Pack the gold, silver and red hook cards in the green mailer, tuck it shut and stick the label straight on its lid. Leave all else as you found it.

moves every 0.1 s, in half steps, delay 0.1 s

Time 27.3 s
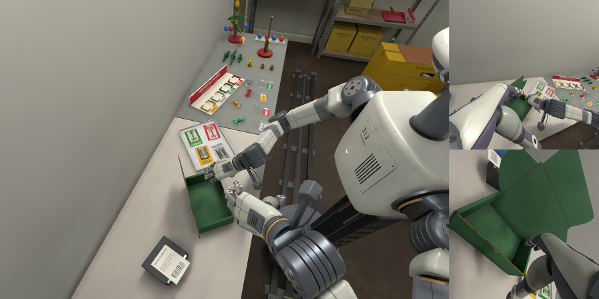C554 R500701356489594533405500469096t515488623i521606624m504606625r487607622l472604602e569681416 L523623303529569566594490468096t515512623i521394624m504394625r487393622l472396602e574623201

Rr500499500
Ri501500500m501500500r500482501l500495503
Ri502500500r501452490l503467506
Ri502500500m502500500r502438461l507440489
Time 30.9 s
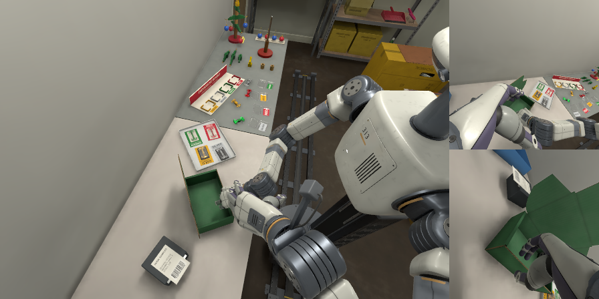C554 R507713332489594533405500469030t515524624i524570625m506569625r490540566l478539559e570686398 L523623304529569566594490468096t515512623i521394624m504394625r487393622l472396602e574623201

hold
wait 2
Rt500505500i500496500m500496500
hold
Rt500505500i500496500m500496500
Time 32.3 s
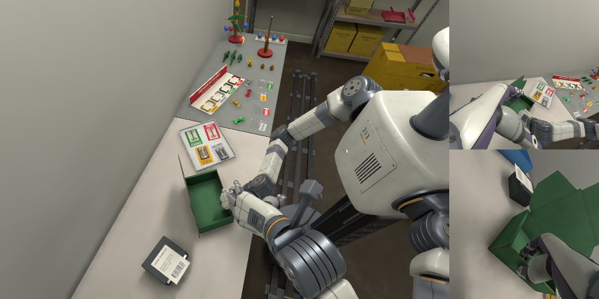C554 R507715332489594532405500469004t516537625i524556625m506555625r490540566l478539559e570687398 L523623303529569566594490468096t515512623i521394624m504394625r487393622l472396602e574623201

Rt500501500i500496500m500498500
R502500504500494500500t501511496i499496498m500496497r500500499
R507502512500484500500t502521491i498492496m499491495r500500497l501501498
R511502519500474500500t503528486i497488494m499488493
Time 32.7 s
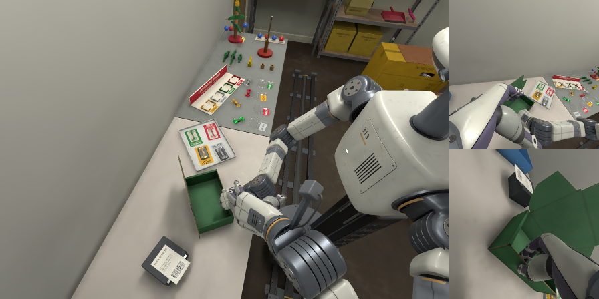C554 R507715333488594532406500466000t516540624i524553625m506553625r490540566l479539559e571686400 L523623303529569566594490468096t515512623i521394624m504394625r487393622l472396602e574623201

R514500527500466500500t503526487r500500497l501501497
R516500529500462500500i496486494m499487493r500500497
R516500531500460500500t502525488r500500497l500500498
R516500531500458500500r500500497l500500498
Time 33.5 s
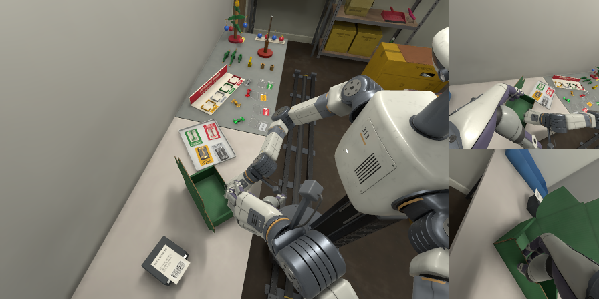C554 R512715343474594523434500425000t516541624i522555626m505551624r490540559l478541553e574679427 L523623304529569566594490468096t515512623i521394624m504394625r487393622l472396602e574623201

R508502532500458500500t500525488m499491495r500501498l500501498
R506500534500458500500
R504500534498458498500
R502500534498460498500r500502499
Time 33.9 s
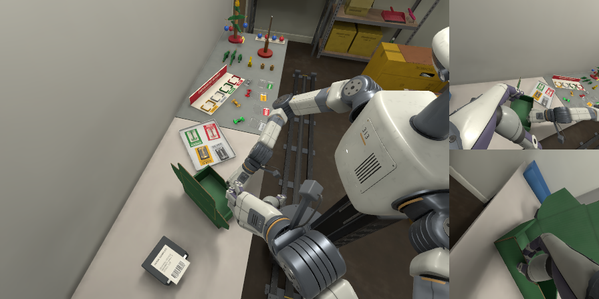C554 R514715349469594515457500410000t517541624i523555626m507551624r490541556l478542551e575670438 L523623303529569566594490468096t515512623i521394624m504394625r487393622l472396602e574623201

R500500536500460500500
R500500534500460500500
R498500532500460500500
R494500530500458500500
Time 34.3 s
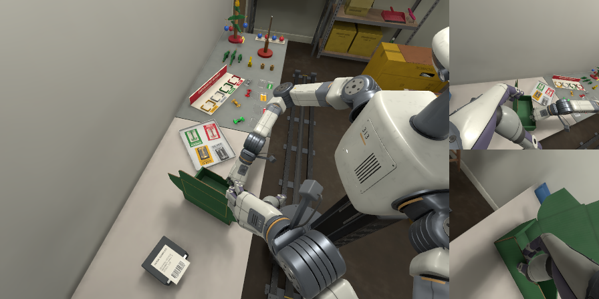C554 R514715355466594506483500401000t517541624i523555626m507551624r490543556l478542551e574661447 L523623303529569566594490468096t515512623i521394624m504394625r487393622l472396602e574623201

R494502530500458500500
R492500529500458500500
R491500527500460498500
R489500525500458500500e482480501
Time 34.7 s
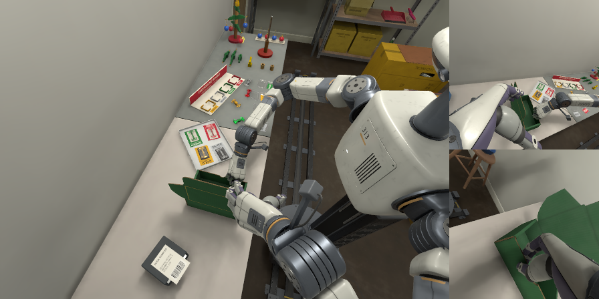C554 R512715361466594496510500401000t517541624i523555626m507551624r490543556l478542551e572654449 L523623303529569566594490468096t515512623i521394624m504394625r487393622l472396602e574623201

R489500523500458500500t498525488m499492496
R487500521500458500500
R485500517500458500500
R487500515500458500500
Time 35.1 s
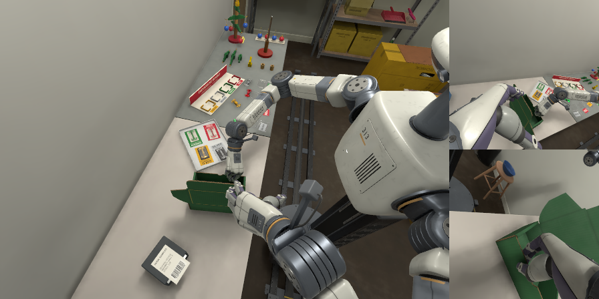C554 R510715365468594487537500407000t517541624i523555626m507551624r490543556l478542551e569653448 L523623304529569566594490468096t515512623i521394624m504394625r487393622l472396602e574623201

R485500515500458500500
R485500513502460500500
R484500509502460500500
R484500507500458500500
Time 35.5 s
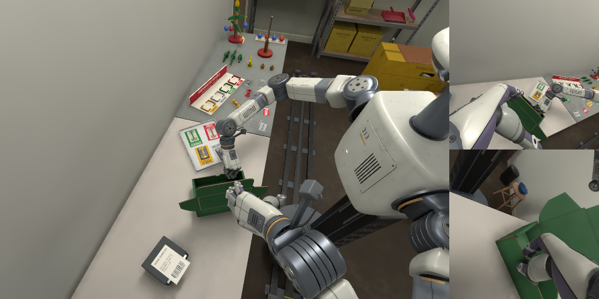C554 R507715367473594479561500421000t517541624i523555626m507551624r490543556l478542551e564654443 L523623304529569566594490468096t515512623i521394624m504394625r487393622l472396602e574623201

R482500505500458500500
R484500503500458500500
R484500501500460500500
R486500499500460500500t496525489i497482492m498493496
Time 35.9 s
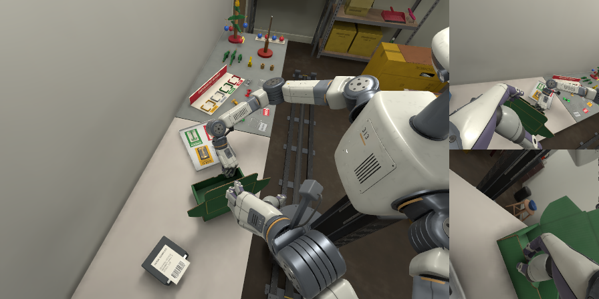C554 R505715368480594472580499441000t517541624i523556626m507550624r490543556l478542551e557654436 L523623304529569566594490468096t515512623i521394624m504394625r487393622l472396602e574623201

R486500497502460502500e461488456
R486500495502458502500e459486452
R488500493502458500500e461486450
R489500491500460500500
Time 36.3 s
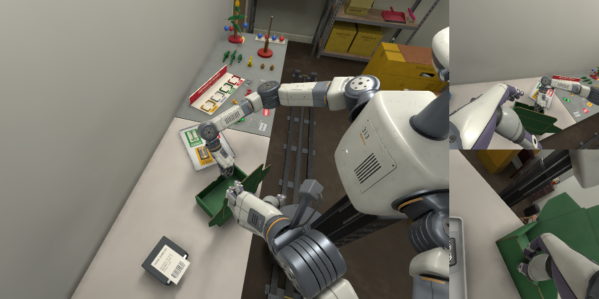C554 R502715367488594468593500465000t516541624i521556626m506551625r490543556l478542551e549652427 L523623304529569566594490468096t515512623i521394624m504394625r487393622l472396602e574623201

R489500489500460500500
R489500491500464500500
R491500490502470500500
R496500494502480500500
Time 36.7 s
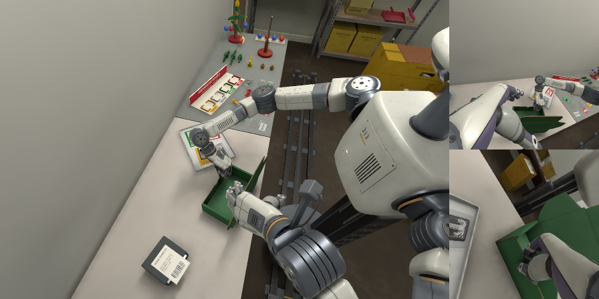C554 R500715365497594465599499489000t516541624i521556626m506551625r490543556l478542551e544650418 L523623303529569566594490468096t515512623i521394624m504394625r487393622l472396602e574623201

hold
hold
hold
Rt497518492i499485494m500494497
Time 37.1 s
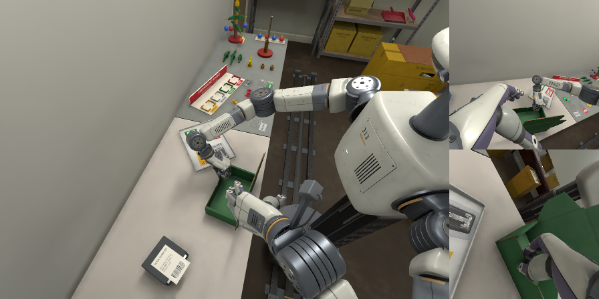C554 R500715365499594466600499496000t516541624i521556626m506551625r490543556l478542551e543650416 L523623304529569566594490468096t515512623i521394624m504394625r487393622l472396602e574623201

Rt499506498i500495498m500498499
Rt500499500i500501500m500501500
Rt500497500i499503500m500503500
Rt499496500i500505500m500505500
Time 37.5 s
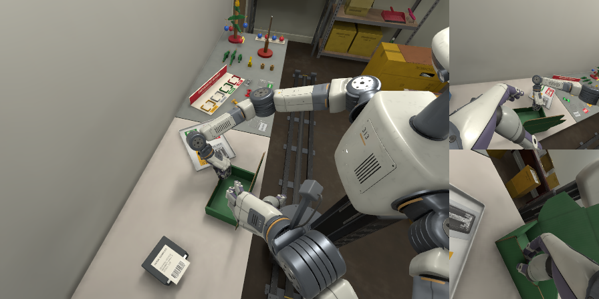C554 R500715365499594466600499495000t517539624i522557626m506552625r490543556l478542551e543650416 L523623303529569566594490468096t515512623i521394624m504394625r487393622l472396602e574623201

Rt499483499i500515499m500518500r500498504l501498502
Rt499483499i501513499m500517500r500499504l500499503
Rt499488500r500498507l500498506
Ri501502500r500500504l500499504
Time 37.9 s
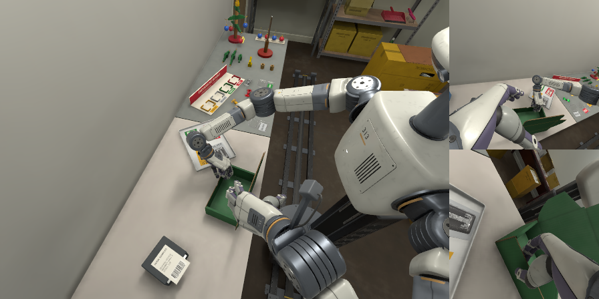C554 R500715365499594466600499496031t515524624i522571625m506569625r490542559l478540553e543650416 L523623303529569566594490468096t515512623i521394624m504394625r487393622l472396602e574623201

Rt500500501r499500503l500500502
R500496500i501500500r500500502l501500502
R498478500r500500502
R498458500
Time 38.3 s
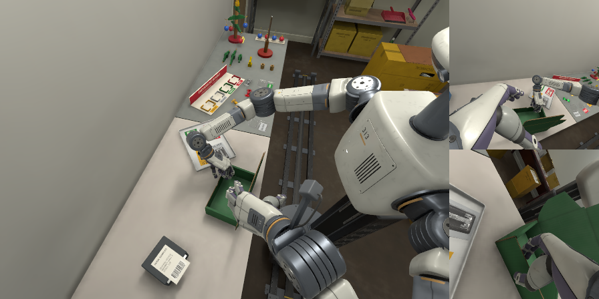C554 R500714365499594466600499496034t515522625i523571625m506571625r490541564l478540558e543650416 L523623303529569566594490468096t515512623i521394624m504394625r487393622l472396602e574623201

R498440500r500499501l500500501
R500434500r500499501l500500501
R500438500r500499501e495470516
R500448500
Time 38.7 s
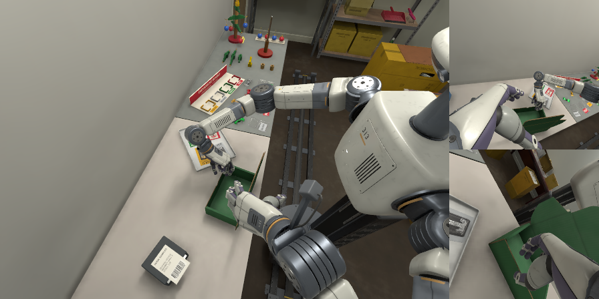C554 R500703365499594466600500496034t515523625i524572625m506571625r490540565l479539559e542645420 L523623304529569566594490468096t515512623i521394624m504394625r487393622l472396602e574623201

R500470500
hold
hold
R500500500
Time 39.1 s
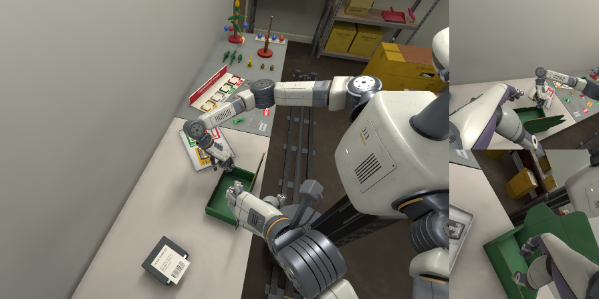C554 R500698365499594466600499496034t515523625i524572625m506571625r490540566l479539559e542643420 L523623303529569566594490468096t515512623i521394624m504394625r487393622l472396602e574623201

R500500500
Lm500501500
Li498500500m500515500r500508501l500501501
Li496500500m500547485r500538496l502520507
Li495500500m501554465r502563471l505552498
Lm502540454r502552451l507562471
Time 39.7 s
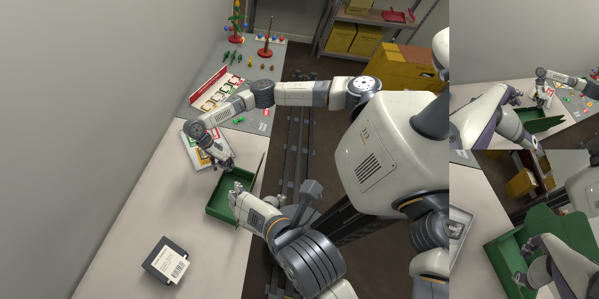C554 R500698365499594466600499496034t515523625i524572625m506571625r490540566l479539559e542643420 L523623303529569566594490468080t515512623i517394624m504440609r487435615l474422609e574623201

Li498500500m502517465r502525452l505540452
Lr501504474l502512464
Ll500499483
hold
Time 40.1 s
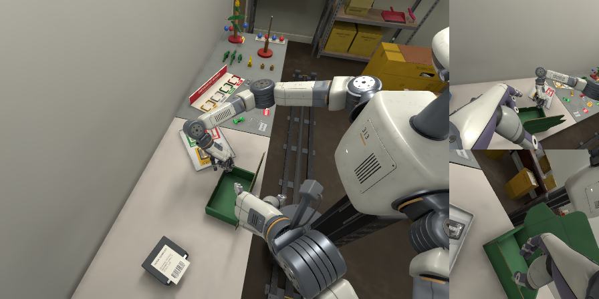C554 R500698365499594466600499496034t515523625i524572625m506571625r490540566l479539559e542643420 L523623303529569566594490468072t515512623i515395624m506457575r490460568l479461562e574623201

Rt500499500i500502501 Lr500500498
Rt500492501i499510502m499492496 Ll500500499
Rt500479501i496522501m499476477 Lr500500499
Rt500472500i495527499m499475462
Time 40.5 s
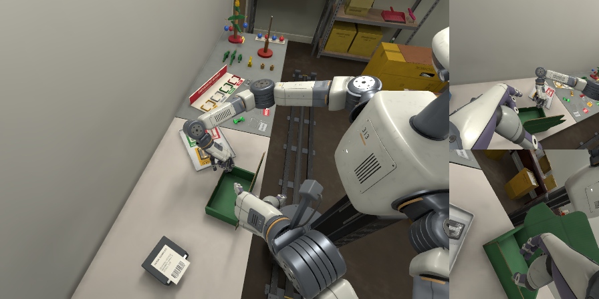C554 R500698365499594466600499496043t515514626i522583627m504559617r490540566l479539559e542643420 L523623303529569566594490468072t515512623i515394624m506457574r490460566l478461560e574623201

Rt500474497i494523497m502485462
Ri495512497m501496477
Rm500498491
Rm500499494
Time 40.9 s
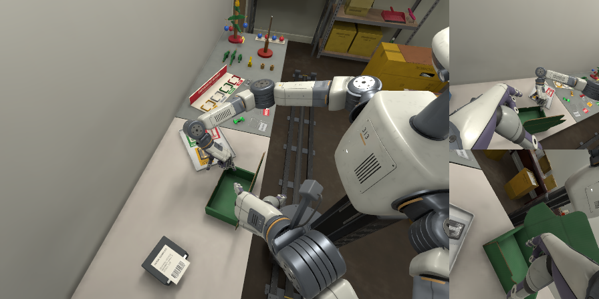C554 R500698365499594466600499496071t515489623i516605624m506544579r490540566l479539559e542643420 L523623303529569566594490468072t515512623i515394624m506457574r490460566l478461560e574623201

hold
R500500502500506502500t500516501i500489501
R498502504500514502500i500489502
R496502508500526502500t500514501i500486501
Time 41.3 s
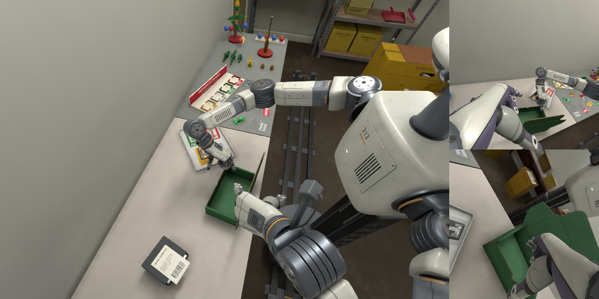C554 R500698365497594466600500492054t515500624i515596625m506543575r490540566l479539559e543643422 L523623303529569566594490468072t515512623i515394624m506457574r490460566l478461560e574623201

R497504512500534502500t500512500i500487500
R497504516500540502500t500506500i500489500
R495504516500542502500t500505500i500496500
R495504516500544502500t500501500
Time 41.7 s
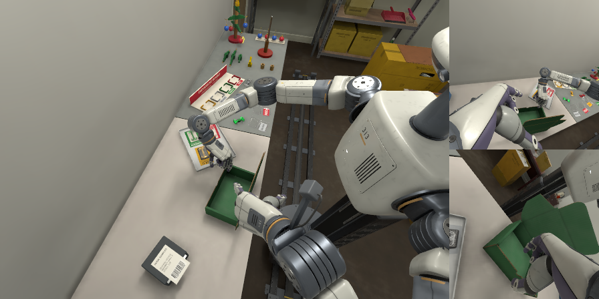C554 R498698368488594469594502467038t515510624i515583626m506543575r490540566l479539559e547645429 L523623304529569566594490468072t515512623i515394624m506457574r490460566l478461560e574623201

R493504516500544502500t500508500i500493500m500500499r500500499
R495506518500542502500t500503500i500496500r500500501
R493504518500542502500t500508499i500491499r500500499e530498540
R493506518500542502500t500498500i500501500r500500501
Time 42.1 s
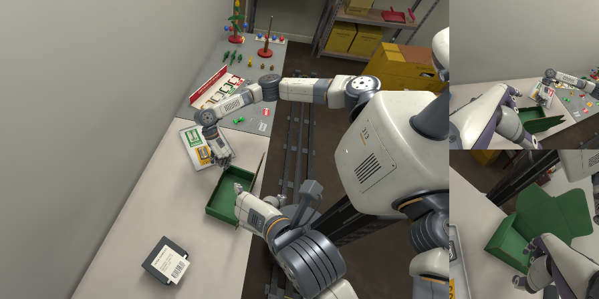C554 R497699371478594474581503442030t515516624i515578625m506543574r490540566l479539559e553646437 L523623303529569566594490468072t515512623i515394624m506457574r490460566l478461560e574623201

R491504519500542502500m500500501
R491506519500542502500
R491506519500542502500
R489506521500542502500
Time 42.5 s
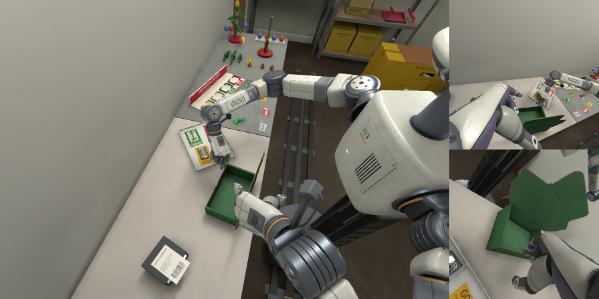C554 R495700375470594482561504421033t515513625i515580626m506543575r490540566l479539559e559646443 L523623303529569566594490468072t515512623i515394624m506457574r490460566l478461560e574623201

R489506521500542502500
R489504521500542500500
R489506521500544500500e526492527
R489506521500542502500e524488527
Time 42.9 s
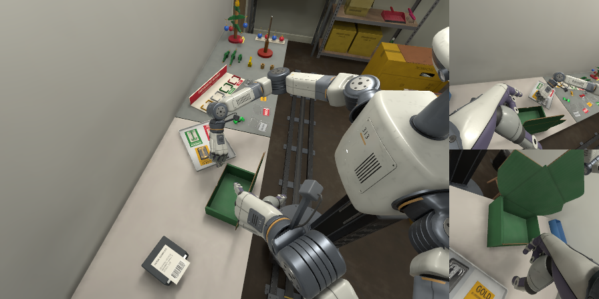C554 R492701380466594492536504407033t515513625i515580626m506543575r490540566l479539559e565646448 L523623303529569566594490468072t515512623i515394624m506457574r490460566l478461560e574623201

R487508521500542502500
R487508523500542502500
R487508523500542500500
R487508523498542500500
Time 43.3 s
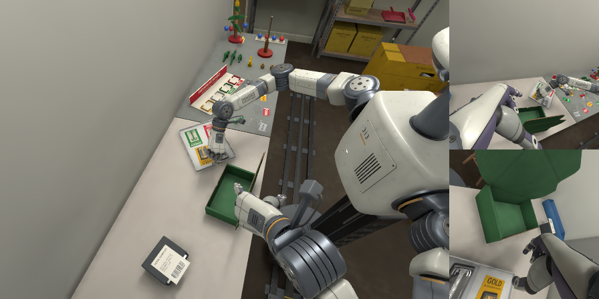C554 R490703384464593502508505400034t515513625i515580626m506543575r490540566l479539559e569644452 L523623304529569566594490468072t515512623i515394624m506457574r490460566l478461560e574623201

R485508523498542500500
R485508523500542502500
R485508521500542502500
R485510523500544502500
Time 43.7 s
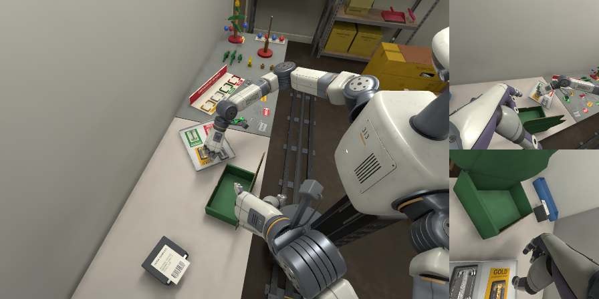C554 R487704389466593511479504402034t515513625i515580626m506543575r490540566l479539559e571644454 L523623304529569566594490468072t515512623i515394624m506457574r490460566l478461560e574623201

R485510523500544500500
R483510523500542500500
R483510521500542502500
R483512521498542502500
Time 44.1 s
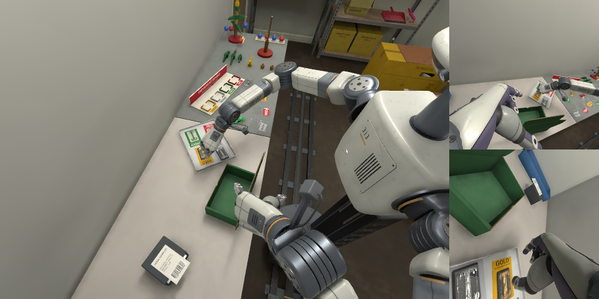C554 R484707394470593521452504412034t515513625i515580626m506543575r490540566l479539559e572645455 L523623304529569566594490468072t515512623i515394624m506457574r490460566l478461560e574623201

R483510521498542502500
R481512523500544502500
R481512523500544502500
R481512523500544502500
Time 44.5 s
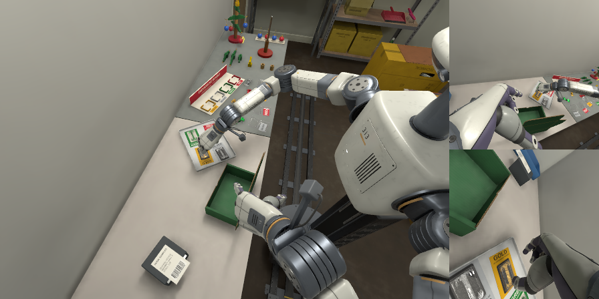C554 R481709399476593528429503429034t515513625i515580626m506543575r490540566l479539559e573649453 L523623304529569566594490468072t515512623i515394624m506457574r490460566l478461560e574623201

R483514523500542502500
R483514521500542502500
R483514519498542502500
R483512519500538504500
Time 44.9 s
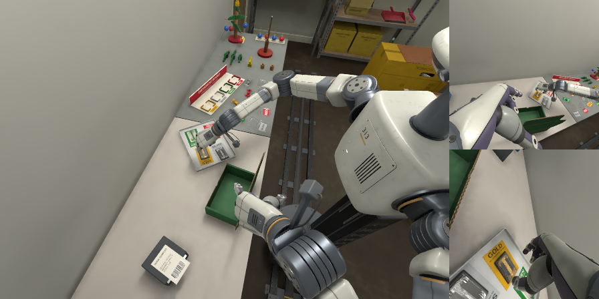C554 R478711403483593533412501452034t515513625i515580626m506543575r490540566l479539559e571653449 L523623304529569566594490468072t515512623i515394624m506457574r490460566l478461560e574623201

R487512515500530502500
R492506508500518502500
R496502504
hold
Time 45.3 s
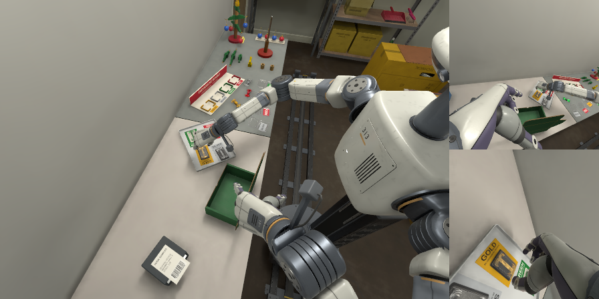C554 R476713405487593535406500466034t515513625i515580626m506543575r490540566l479539559e570656447 L523623303529569566594490468072t515512623i515394624m506457574r490460566l478461560e574623201

hold
hold
R500518500e498500498
R500536500
R502548500
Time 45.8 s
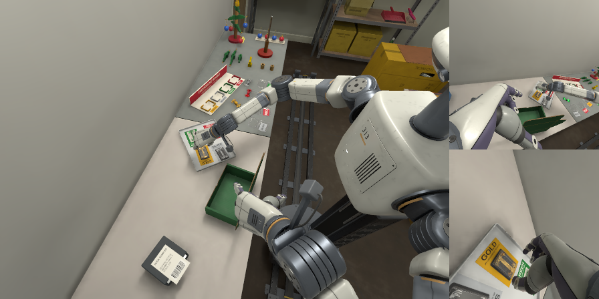C554 R476716405487593535406500465034t515513625i515580626m506543575r490540566l479539559e570656447 L523623303529569566594490468072t515512623i515394624m506457574r490460566l478461560e574623201

R500546502500502500500
R500542500
R500534500
R502522500
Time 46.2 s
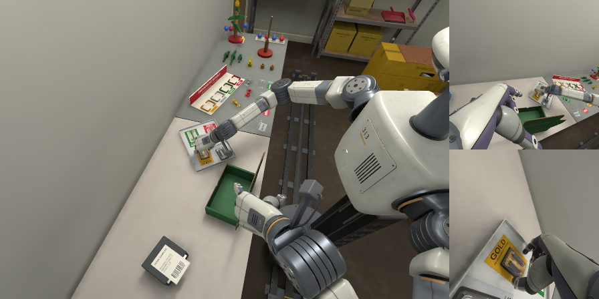C554 R476724406487593535406500466034t515513625i515580626m506543575r490540566l479539559e571660444 L523623303529569566594490468072t515512623i515394624m506457574r490460566l478461560e574623201

hold
hold
hold
Rt500512500i500488500
Rt500505500i500496500m500500499r500500499
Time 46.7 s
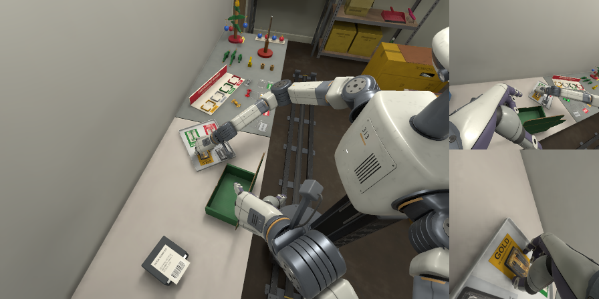C554 R477725406487593535406500466031t515515625i515578626m506543575r490540566l479539559e571660444 L523623303529569566594490468072t515512623i515394624m506457574r490460566l478461560e574623201

Rt500501500i500499500
Rt500505499i500494499
Rt501511498i501488498m501500497r500500497l500500497
Rt501512498i501488498l501500497
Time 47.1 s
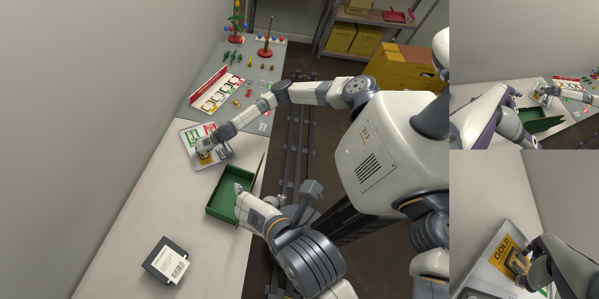C554 R477725406487593535406500466022t515521624i515572625m506543573r490540565l479539559e571660444 L523623304529569566594490468072t515512623i515394624m506457574r490460566l478461560e574623201

Rm500500497r500500497
Ri501490498m500500497r500500497l501501498
Rt500510498m500500497r500500497l500500498
Rm500500497r500500497l500500498
Ri501489498m500500497r500500497l500500498
Rt501510498m500500497l500501498
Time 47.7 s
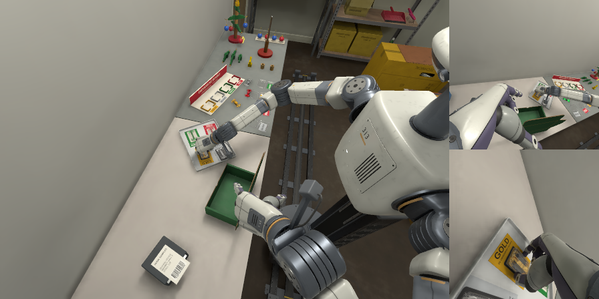C554 R477725406487593535406500466021t515521624i515572625m506543567r491540560l479540554e571660444 L523623303529569566594490468072t515512623i515394624m506457574r490460566l478461560e574623201

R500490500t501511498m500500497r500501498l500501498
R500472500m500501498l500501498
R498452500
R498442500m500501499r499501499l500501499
